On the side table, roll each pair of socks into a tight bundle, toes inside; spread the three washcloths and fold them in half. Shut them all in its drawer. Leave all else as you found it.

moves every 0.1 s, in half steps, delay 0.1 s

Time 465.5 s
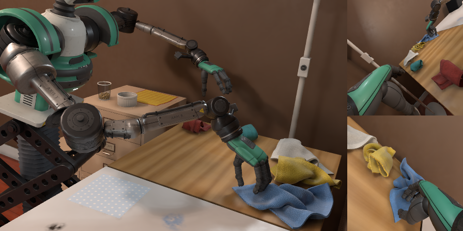C520 R556619455502600499590498457032t515523624i521570625m504571625r487571622l473573610e451582445 L545596596522594474439534572096t515513623i521395624m504394625r487393621l473399604e448537658

R496504501
R498510500500502498500
R500512500497502496500
R498510500497500496500
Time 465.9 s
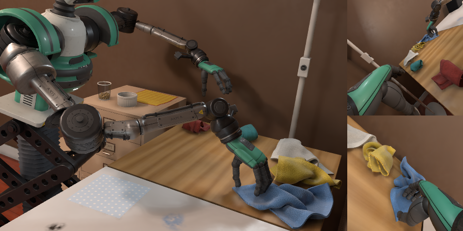C520 R556621455502600499590497456040t514520624i521574625m504574625r487575622l473577610e450583445 L545596596522594474439534572096t515513623i521395624m504394625r487393621l473399604e448537658

R498506500497500496500
R498504500499500496500
R500504500
Rt501499500
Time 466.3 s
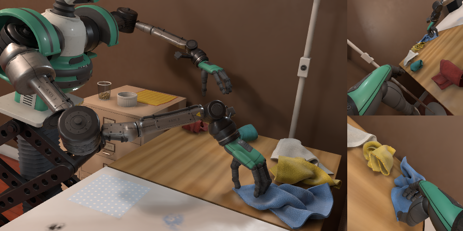C520 R556621455505600498590495456040t514520624i521574625m504574625r487575622l473577610e449584445 L545595596522594474439534572096t515513623i521395624m504394625r487393621l473399604e448537658

hold
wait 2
R500504498498500498500t501503500i500498500m500499500r500495500l500496500
R502504498t501511498i500494499m500497499r500494500l500494500
R502504498500500498500t502519496i500491498m500495499
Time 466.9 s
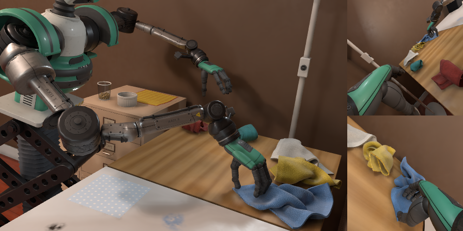C520 R556621455505600497590494456039t515520624i521573625m504574625r487572622l472575610e449584445 L545596596522594474439534572096t515513623i521395624m504394625r487393621l473399604e448537658

R504504497499500496500t502521495i500490498m500494499r500497500l500497500
R504502497i500492498m500495499r500497500l500497500
R504500499497500496500t501509498i500494499m500495499r500496500l500496500
R502500500i500495500m500496500r500496500l500495500
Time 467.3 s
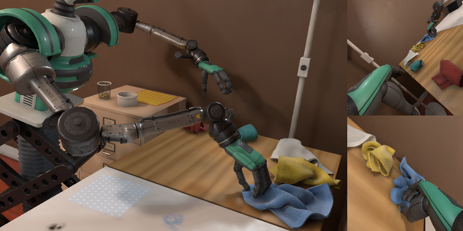C520 R556622455507600497590492456008t517541619i521562623m504567624r487567622l472570610e449584445 L545596596522594474439534572096t515513623i521395624m504394625r487393621l473399604e448537658

R502500500500500498500t500503500m500496500r500496500l500496500
R502500498500500498500i500497500m500496500r500496500l500496500
R502500498500500498500t499500501r500496500l500496500
R504500497499500496500t499498501i500499500r500496500
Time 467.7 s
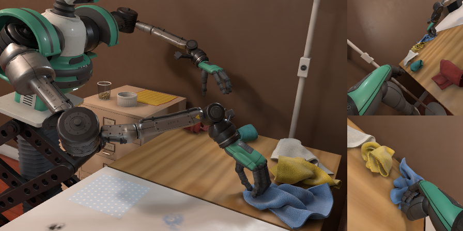C520 R557622455509600496589490456001t517544620i521558623m504562624r487562622l472563610e449585445 L545596596522594474439534572096t515513623i521395624m504394625r487393621l473399604e448537658

Rt499496502i500500501m500499501l500497500
Rt499494502i500502501m500500501r500498500
R500500500t499494503i500502501r500498500l500498500
Rt499494503l500498500
Rt500495502i500502501
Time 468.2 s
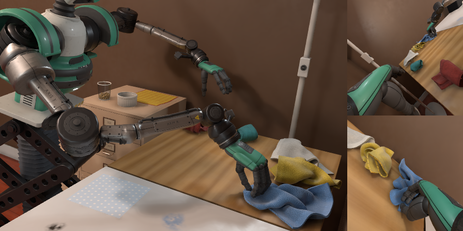C520 R558622454510599496589489456007t515539623i521560624m504561624r487558622l472559610e449585445 L545596596522594474439534572096t515513623i521395624m504394625r487393621l473399604e448537658

R500502500498500500500t500497501i500500501m500499500r500499500
Rt500504499i500496499m500497500r500499500l500499500
Rt501512496i499491497m500495499
Rt502515494i499491496m500495498r500498500l500499500
Ri500493498m500496499l500498500
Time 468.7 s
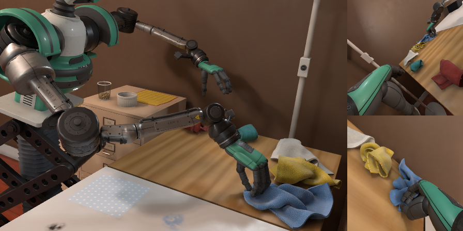C520 R558622454510599495589489456000t516542622i521556624m504559624r487557622l472558610e449585445 L545596596522594474439534572096t515513623i521395624m504394625r487393621l473399604e448537658

R500500500499500496500
R500500500496500493500t501507497
R500502500496500491500t501508497i499492497m501498499r500499500l501499500
R500502500496500491500m501497499r500498500l501499500
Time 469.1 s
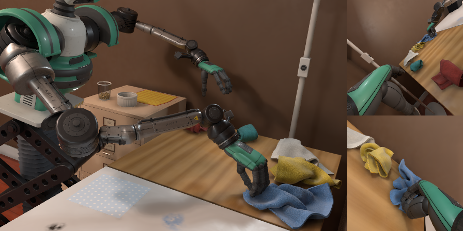C520 R558622454514599493589485457000t515547620i521555624m504556624r487555622l472556610e447586444 L545596596522594474439534572096t515513623i521395624m504394625r487393621l473399604e448537658

hold
Rl500499500
Rt502508497i500492497m500497499
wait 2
Ri499491497r500499500l500499500
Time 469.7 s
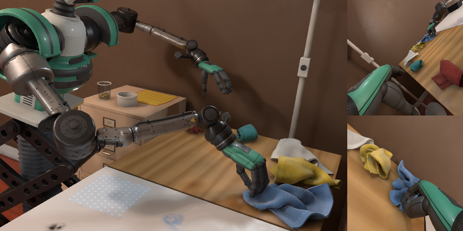C520 R558622454517598492588481457000t515548620i522555624m504555624r487553622l473555610e447586444 L545596596522594474439534572096t515513623i521395624m504394625r487393621l473399604e448537658

R500500500
R500492500m500496499e501492494
R498482500t502509497
R498476500r500499500
R496476503t502510496i499490496l500499500
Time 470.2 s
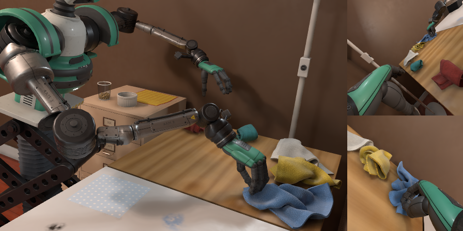C520 R558620454517598492588481457000t515548621i521555625m504555624r487552622l473554610e447585443 L546596596522594474439534572096t515513623i521395624m504394625r487393621l473399604e448537658

R496474503m500496498r500499500
R498476500r500499500
R498484500
Rl500499500
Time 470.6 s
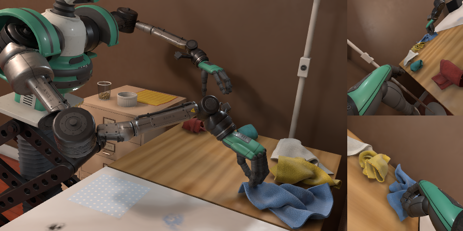C520 R557614455517598492588481457000t515549621i521555625m504555625r487551622l472553610e447584442 L545596596522594474439534572096t515513623i521395624m504394625r487393621l473399604e448537658

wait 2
R500500500
R500496502
R499484504
R498472509500498498500
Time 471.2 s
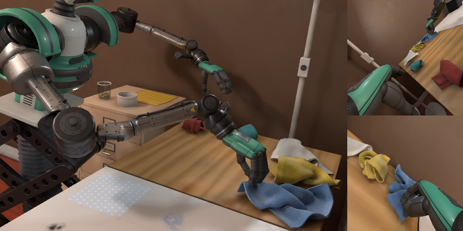C520 R557614455517598492588481457000t514549621i521555625m504555625r487551622l472552610e447584442 L545596596522594474439534572096t515513623i521395624m504394625r487393621l473399604e448537658

R496468511
R497468513500498500500
R499466513500498500500
R499466513500496500500
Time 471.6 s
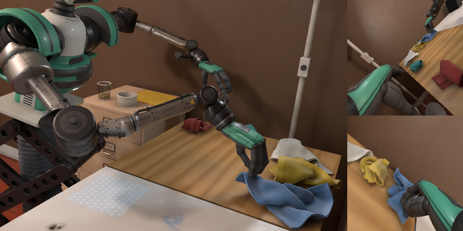C520 R557608457518598492589481458000t514549621i521555625m504555624r487551622l472552610e448583442 L545596596522594474439534572096t515513623i521395624m504394625r487393621l473399604e448537658

R496466511
R496468511500498500500
R497466513500498500500
R499466513500498498500
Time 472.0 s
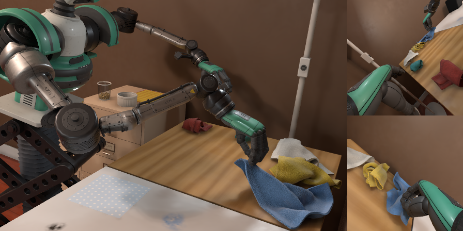C520 R556600460518598492590480460000t514549621i521555625m504555624r487551622l472552610e450581442 L545596596522594474439534572096t515513623i521395624m504394625r487393621l473399604e448537658

R498466511500498498500
R496468511500498500500e507486496
R496468511500498500500e509484496
R498468511500498500500
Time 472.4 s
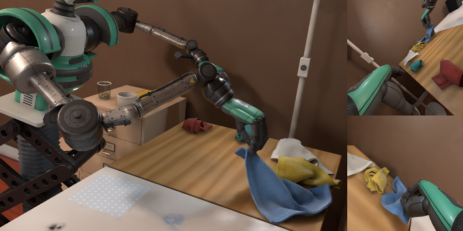C520 R556594462519598492590480461000t514549621i521555625m504555624r487551622l472552610e451579442 L545596596522594474439534572096t515513623i521395624m504394625r487393621l473399604e448537658

R498468511500496500500
R497464513
R497464515500496498500
R496464519500494498500
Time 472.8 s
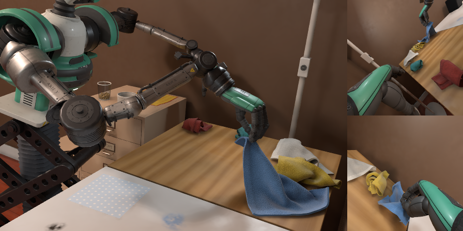C520 R555587465519598493591479463000t515549621i521555625m504555624r487551622l472552610e453576442 L545596596522594474439534572096t515513623i521395624m504394625r487393621l473399604e448537658

R496462519500492498500
R498462521500490498500
R498462521499492496500
R496462519499492496500
